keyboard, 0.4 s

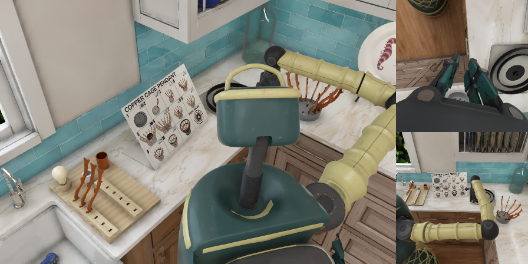R 304 941 1239, -2 100 -1, -44 0 90, 22. Base. Camera 1143, 1 66 75, 100 -1 0

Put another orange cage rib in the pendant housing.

> a88 r2 s73 e20
